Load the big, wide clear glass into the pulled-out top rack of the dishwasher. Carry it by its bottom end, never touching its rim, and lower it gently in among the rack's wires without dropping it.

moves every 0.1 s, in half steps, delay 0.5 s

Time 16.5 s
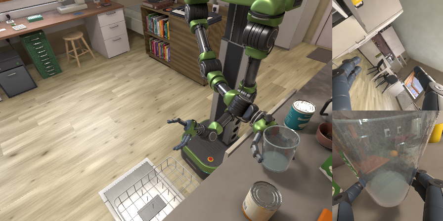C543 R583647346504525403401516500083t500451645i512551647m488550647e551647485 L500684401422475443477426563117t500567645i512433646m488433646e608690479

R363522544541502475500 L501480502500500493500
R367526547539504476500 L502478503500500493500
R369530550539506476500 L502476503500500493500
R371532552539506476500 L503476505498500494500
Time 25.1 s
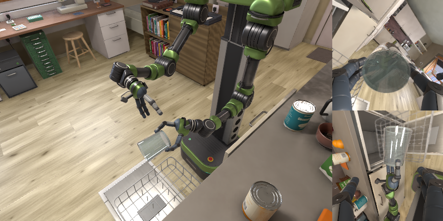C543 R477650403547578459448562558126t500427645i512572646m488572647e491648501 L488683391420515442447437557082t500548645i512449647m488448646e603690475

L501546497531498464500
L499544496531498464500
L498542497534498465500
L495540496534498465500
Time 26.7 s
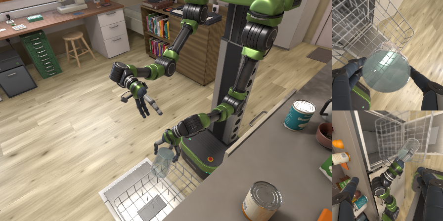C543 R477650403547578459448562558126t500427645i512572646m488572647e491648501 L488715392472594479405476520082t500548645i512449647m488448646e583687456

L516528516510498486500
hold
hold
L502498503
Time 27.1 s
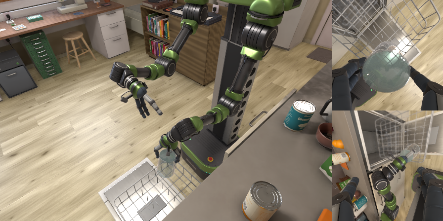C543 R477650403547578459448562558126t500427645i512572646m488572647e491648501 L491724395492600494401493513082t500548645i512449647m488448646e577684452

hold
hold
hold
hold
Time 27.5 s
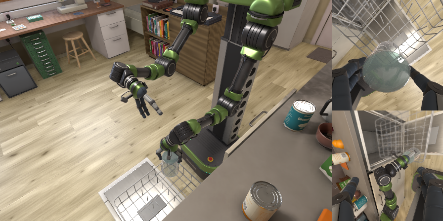C543 R477650403547578459448562558126t500427645i512572646m488572647e491648501 L494729397500600500401500511082t500548645i512449647m488448647e577684451

L501494502
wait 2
L498510501
L497530502
L497558502498500501500
L497578502
L499586503
L499580503
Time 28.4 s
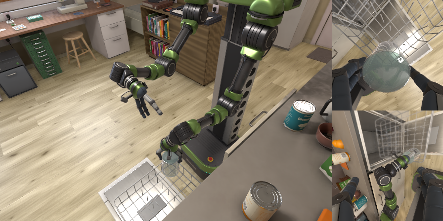C543 R477650403547578459448562558126t500427645i512572646m488572647e491648501 L494729397500600500401500511082t500548645i512449647m488448647e577684451

L501566502
L501550502
L501540502
L501532502
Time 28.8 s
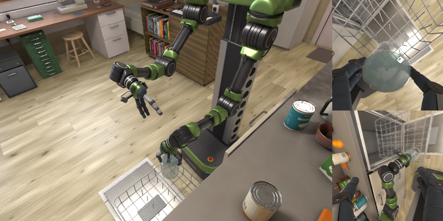C543 R477650403547578459448562558126t500427645i512572646m488572647e491648501 L493737397500600500401500511082t500548645i512449647m488448647e577684452

L501520502
hold
hold
hold
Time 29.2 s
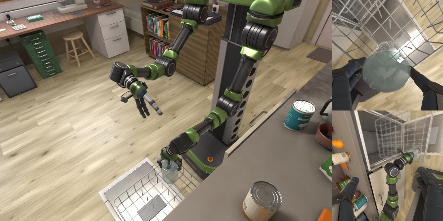C543 R477650403547578459448562558126t500427645i512572646m488572647e491648501 L493750397500600499401500511082t500548645i512449647m488448647e576684451

hold
L501498502
L501500502
L501502502
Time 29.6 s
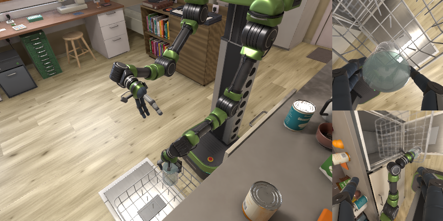C543 R477650403547578459448562558126t500427645i512572646m488572647e491648501 L493754397500600499401500511082t500548645i512449647m488448647e576684451

L499504503
L499504503
L499504503
L501504502
L501506502
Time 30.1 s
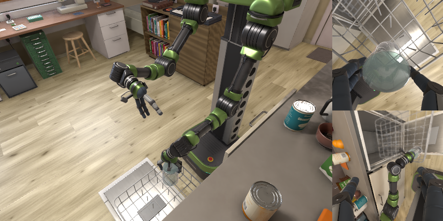C543 R477650403547578459448562558126t500427645i512572646m488572647e491648501 L493755397500600499401500511082t500548645i512449647m488448647e576684451

L501508502
L501498502
hold
hold
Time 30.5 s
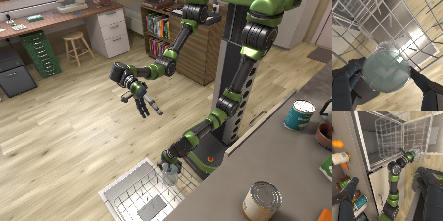C543 R477650403547578459448562558126t500427645i512572646m488572647e491648501 L493756397500600499401500511082t500548645i512449647m488448646e576684451

hold
hold
hold
hold
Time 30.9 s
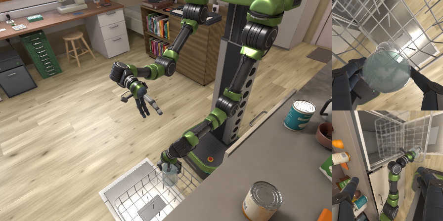C543 R477650403547578459448562558126t500427645i512572646m488572647e491648501 L493756397500600499401500511082t500548645i512449646m488449646e575683450

Lt500480499i500517500m500517500
L502498503t500492500i500507500m500507500
Lt500501500i500499500m500499500
Lt500502500i500498500m500498500
L501498502t500502500i500497500m500497500
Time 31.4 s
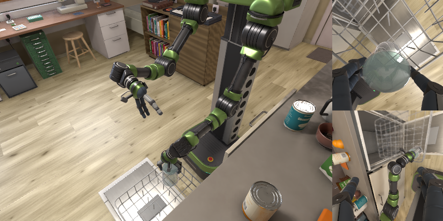C543 R477650403547578459448562558126t500427645i512572646m488572647e491648501 L493756397500600499401500511082t500548645i512449646m488449646e575684451

Lt500503500i500496500m500496500
Lt500510500i500492500m500492500
Lt500509500i500495500m500495500
Lt500506500m500498500
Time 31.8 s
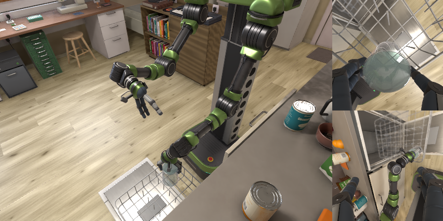C543 R477650403547578459448562558126t500427645i512572646m488572647e491648501 L493756397500600499401500511086t500550645i512448646m488448646e576684451

Lt500501500
Lt500502500i500498500m500498500
L501486502t500510500i500489500m500489500
L501472502t500513500i500487500m500487500
L501450502
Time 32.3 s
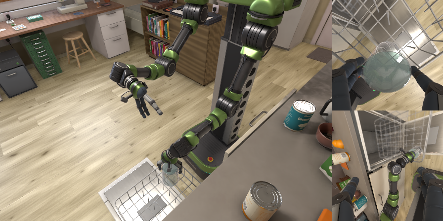C543 R477650403547578459448562558126t500427645i512572646m488572647e491648501 L493756397500600499401500511102t500560645i512441647m488441646e576684451

L501432502
L501416502
L501408502
L499416503
L499432503
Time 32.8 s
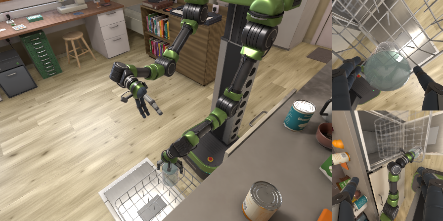C543 R477650403547578459448562558126t500427645i512572646m488572647e491648501 L493754397500600499401500511121t500569645i512431647m488431647e576684451

L502456503
L501476502499502498500
hold
hold
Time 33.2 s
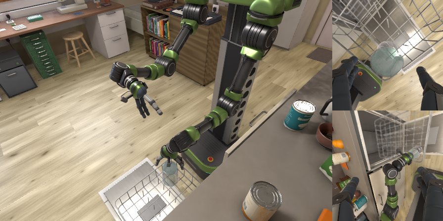C543 R477650403547578459448562558126t500427645i512572646m488572647e491648501 L493740397499600499401499511126t500574645i512428647m488428646e577684452

L501498502500500500500
hold
hold
hold
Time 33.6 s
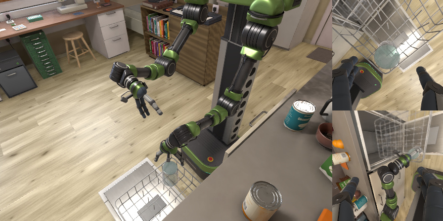C543 R477650403547578459448562558126t500427645i512572646m488572647e491648501 L493734397500600499401500511126t500574645i512428647m488428646e577684452

L501500502
hold
hold
hold
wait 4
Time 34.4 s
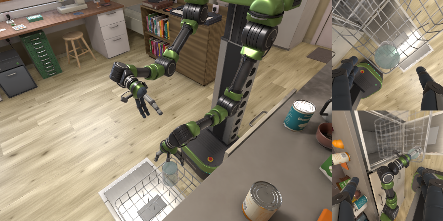C543 R477650403547578459448562558126t500427645i512572646m488572647e491648501 L493734397500600499401500512126t500574645i512428647m488428646e577684452

hold
hold
hold
hold
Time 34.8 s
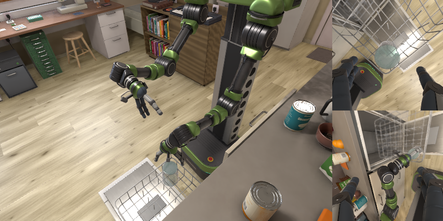C543 R477650403547578459448562558126t500427645i512572646m488572647e491648501 L493734397500600499401500512126t500574645i512428647m488428646e577684452

hold
hold
hold
hold
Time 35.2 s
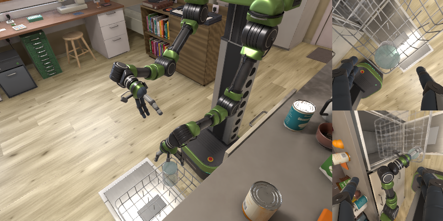C543 R477650403547578459448562558126t500427645i512572646m488572647e491648501 L493734397500600499401500512126t500574645i512428647m488428646e577684452

done
